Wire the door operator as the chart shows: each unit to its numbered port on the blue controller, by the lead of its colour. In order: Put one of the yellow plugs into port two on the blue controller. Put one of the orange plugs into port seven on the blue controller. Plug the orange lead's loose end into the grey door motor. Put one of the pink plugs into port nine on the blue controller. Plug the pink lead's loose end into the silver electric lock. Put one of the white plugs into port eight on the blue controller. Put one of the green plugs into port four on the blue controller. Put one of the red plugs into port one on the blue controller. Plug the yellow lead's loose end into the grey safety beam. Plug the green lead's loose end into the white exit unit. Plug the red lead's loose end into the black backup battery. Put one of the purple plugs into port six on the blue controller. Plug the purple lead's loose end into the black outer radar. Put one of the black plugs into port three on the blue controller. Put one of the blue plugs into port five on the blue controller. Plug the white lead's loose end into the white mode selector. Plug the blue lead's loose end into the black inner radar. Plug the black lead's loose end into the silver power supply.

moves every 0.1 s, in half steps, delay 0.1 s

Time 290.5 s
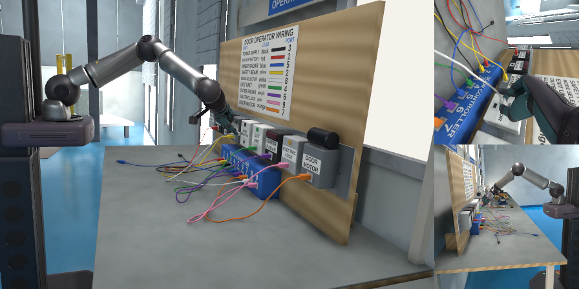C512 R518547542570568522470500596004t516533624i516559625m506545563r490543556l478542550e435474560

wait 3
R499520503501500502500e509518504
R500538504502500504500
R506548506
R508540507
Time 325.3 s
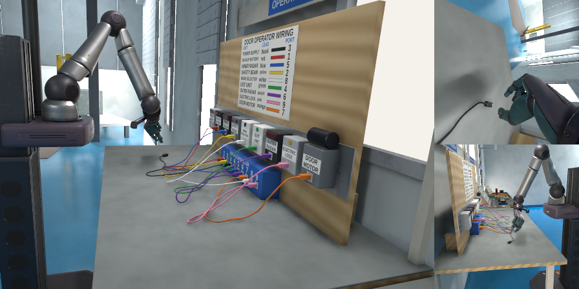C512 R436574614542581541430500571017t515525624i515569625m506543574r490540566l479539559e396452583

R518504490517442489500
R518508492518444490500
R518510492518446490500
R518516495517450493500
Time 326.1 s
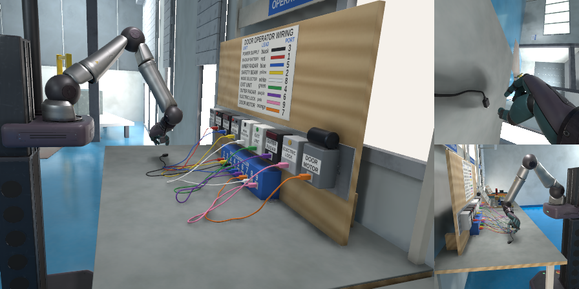C512 R440578614519569570404500527017t515525624i515569625m506543574r490540566l479539559e412465585

hold
hold
R496488502500510500500
R493480504500518500500
R489480506500528500500e471474498
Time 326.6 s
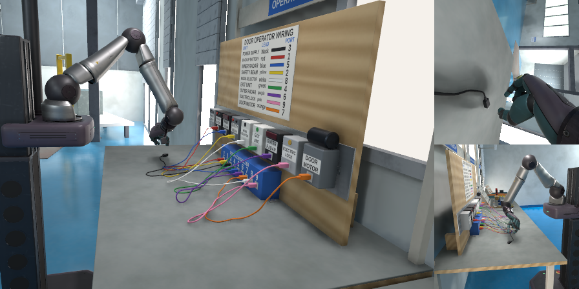C512 R440577614521568570404500529017t515525624i515569625m506543574r490540566l479539559e411464584

R487492505500534500500
R488506502500534500500
R491516500500532500500
R495514498500522500500
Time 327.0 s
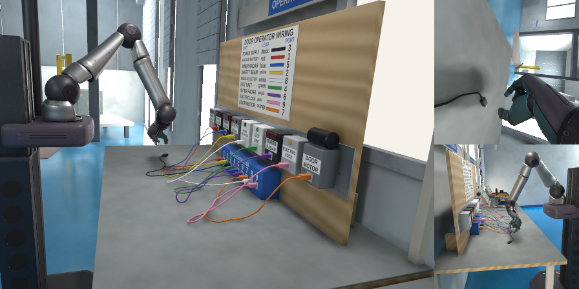C512 R439576615533569565411500546017t515525624i515569625m506543574r490540566l479539559e408461584

hold
hold
hold
hold
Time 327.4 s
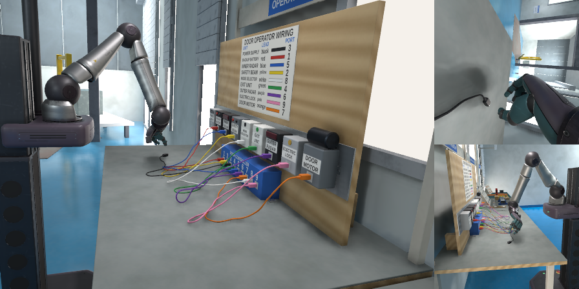C512 R439578615538569562415500552017t515525624i515569625m506543574r490540566l479539559e408461585

R507526512502500499500
R515552524
R517570527500498500500
R515566524
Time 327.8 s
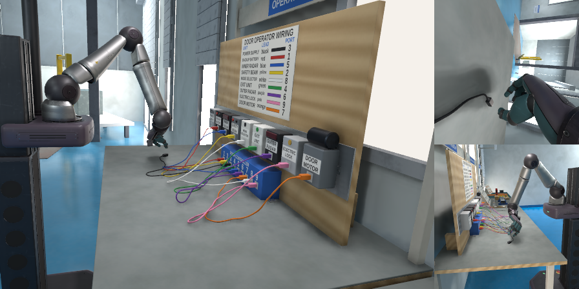C512 R441584618538569562414500552017t515525624i515569625m506543574r490540566l479539559e411467587

R508550514
R504536507
R501520502
hold
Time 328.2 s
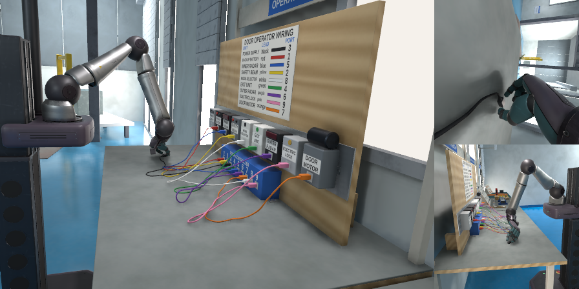C512 R442592620537569562414500551017t515525624i515569625m506543574r490540566l479539559e415474590

hold
hold
Rt500503500i500495500
hold
Rt500503500i500495500
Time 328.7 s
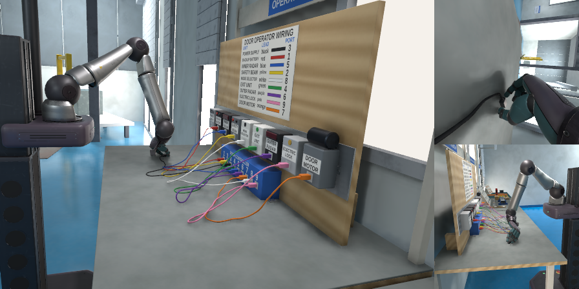C512 R442592620537569562414500551013t515527624i515566625m506543574r490540566l479539559e415474590

Rt499503500i500495500
Ri500495500
Rt500503500i501495500
Rt500503501i501494500
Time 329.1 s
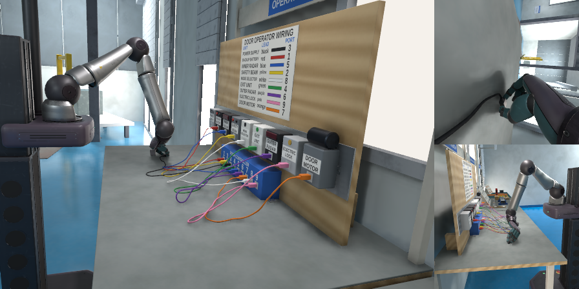C512 R442592620537569562414500551007t515530624i516560626m506544574r490540566l479539559e415474590

Rt500503501i500494500
Rt500502499i500496498
Rt501509497i501491496m500500498r500500498l500500499
Rt502516494i503485493m500500497r500500497l500500497
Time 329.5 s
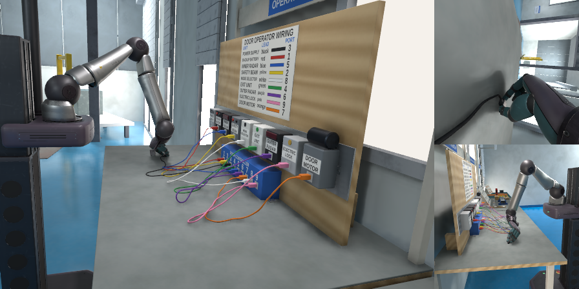C512 R442592620537569562414500551005t515530624i516557625m506544574r490540565l479539559e415474590

Rt502517494i503485494m500500497r500500497
Rt502517494i503484494m500500497r500500497l501500498
Rt502516495m500500497r500500497l501501498
Rm500500497l501501498
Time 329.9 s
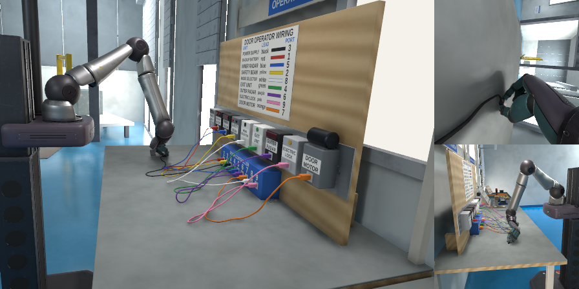C512 R442592620537569562414500551004t515532624i517557625m506544570r490540561l479540556e415474590

Rm500500497r500500497l500500498
Rm500500497l500500498
Rm500500497r500501497l500500498
hold
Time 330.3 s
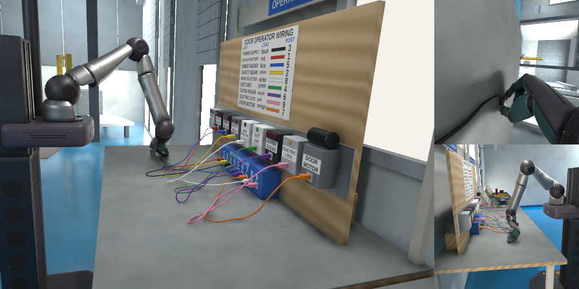C512 R442592620537569562414500551004t515532624i517557625m507544566r490540558l479540553e415474590

R499482498502502499500m500500497l500501498
R500454500502506499500
R507418505502516499500t503516495m500501498r499501499
R515390515500530500500e430406472
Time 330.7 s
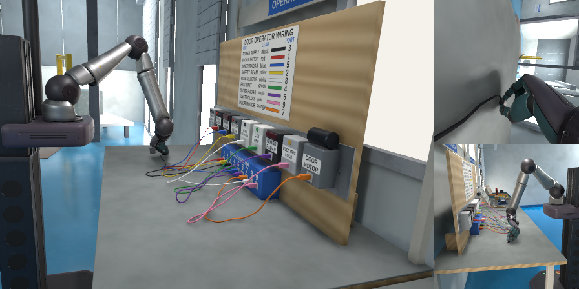C512 R442586621540568562416500554004t515532624i517557625m507544563r490541557l478541551e412469588

R531374526500542500500e413396466
R544368538500548500500r500502499
R560372547500552500500
R574382555500554500500
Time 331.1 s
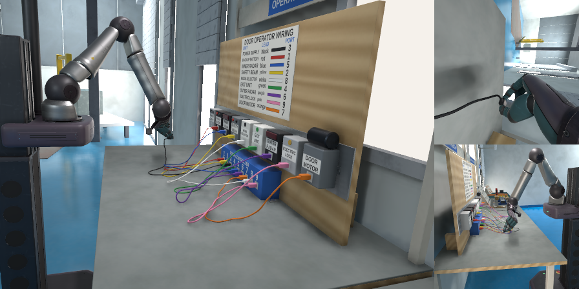C512 R450566626554569549432500573004t515532624i517557625m507545562r490543556l478541551e398452582

R588394561500554500500
R600410566502554499500
R610428567502550499500
R616448566502542499500
